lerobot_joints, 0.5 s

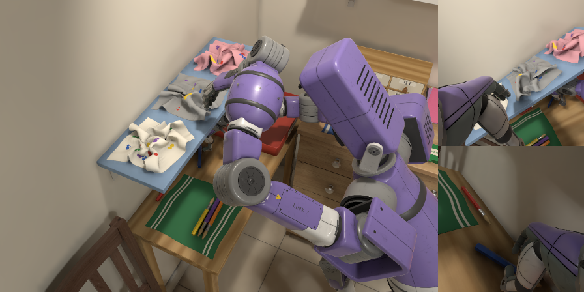R joints 95 29 -66 63 62 -46 4, 704 -138 16, 7 4 -100, 89 44 8, 14, tips 17 26 106, 17 67 108, 7 44 74, -10 40 66. L joints 155 21 -74 93 -93 105 -109, 485 9 449, 0 0 -100, -100 0 0, 96, tips 15 12 123, 21 -106 124, 4 -106 125, -13 -107 122. Torso joints 343. Base. Camera 117 732 1168, 34 -59 -73, -89 -46 -4
{"right_j1.pos": 95.2, "right_j2.pos": 29.2, "right_j3.pos": -65.9, "right_j4.pos": 62.8, "right_j5.pos": 62.5, "right_j6.pos": -46.4, "right_j7.pos": 3.6, "right_grip.pos": 15, "right_thumb_x.pos": 17.3, "right_thumb_y.pos": 26.3, "right_thumb_z.pos": 106.3, "right_index_x.pos": 17.2, "right_index_y.pos": 67.4, "right_index_z.pos": 107.9, "right_middle_x.pos": 6.5, "right_middle_y.pos": 43.5, "right_middle_z.pos": 74.2, "right_ring_x.pos": -9.7, "right_ring_y.pos": 40.2, "right_ring_z.pos": 65.8, "left_j1.pos": 155.2, "left_j2.pos": 21.2, "left_j3.pos": -74.2, "left_j4.pos": 93.4, "left_j5.pos": -93.1, "left_j6.pos": 104.5, "left_j7.pos": -108.7, "left_grip.pos": 100, "left_thumb_x.pos": 15.0, "left_thumb_y.pos": 12.0, "left_thumb_z.pos": 123.1, "left_index_x.pos": 21.1, "left_index_y.pos": -105.6, "left_index_z.pos": 124.2, "left_middle_x.pos": 4.0, "left_middle_y.pos": -106.2, "left_middle_z.pos": 125.3, "left_ring_x.pos": -12.6, "left_ring_y.pos": -106.9, "left_ring_z.pos": 121.5, "t1.pos": 342.6, "forward.pos": 0.0, "left.pos": 0.0, "turn_left.pos": 0.0}

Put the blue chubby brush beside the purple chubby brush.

{"right_j1.pos": 93.6, "right_j2.pos": 28.1, "right_j3.pos": -65.9, "right_j4.pos": 60.3, "right_j5.pos": 62.8, "right_j6.pos": -44.2, "right_j7.pos": 1.4, "right_grip.pos": 15, "right_thumb_x.pos": 17.0, "right_thumb_y.pos": 26.1, "right_thumb_z.pos": 106.8, "right_index_x.pos": 17.2, "right_index_y.pos": 67.4, "right_index_z.pos": 107.8, "right_middle_x.pos": 6.5, "right_middle_y.pos": 43.6, "right_middle_z.pos": 74.3, "right_ring_x.pos": -9.8, "right_ring_y.pos": 40.6, "right_ring_z.pos": 66.0, "left_j1.pos": 155.2, "left_j2.pos": 21.2, "left_j3.pos": -74.2, "left_j4.pos": 93.4, "left_j5.pos": -93.1, "left_j6.pos": 104.5, "left_j7.pos": -108.7, "left_grip.pos": 100, "left_thumb_x.pos": 15.0, "left_thumb_y.pos": 12.0, "left_thumb_z.pos": 123.1, "left_index_x.pos": 21.1, "left_index_y.pos": -105.6, "left_index_z.pos": 124.2, "left_middle_x.pos": 4.0, "left_middle_y.pos": -106.2, "left_middle_z.pos": 125.3, "left_ring_x.pos": -12.6, "left_ring_y.pos": -106.9, "left_ring_z.pos": 121.5, "t1.pos": 342.6, "forward.pos": 0.2, "left.pos": 0.0, "turn_left.pos": 0.0}
